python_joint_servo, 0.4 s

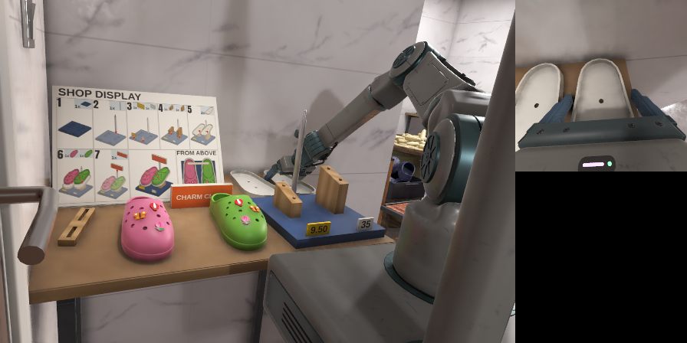R joints 33 68 34 80 39 -10 104, 810 -109 817, 74 6 -67, 8 -100 0, 110. Torso joints 525. Camera -249 420 1159, 89 -36 -27, -35 -93 11
arm.servo_j([0.567, 1.183, 0.597, 1.402, 0.672, -0.170, 1.820])
arm.gripper.move(0.110)
torso.move(0.525)

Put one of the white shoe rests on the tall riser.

arm.servo_j([0.564, 1.170, 0.591, 1.407, 0.681, -0.165, 1.821])
arm.gripper.move(0.087)
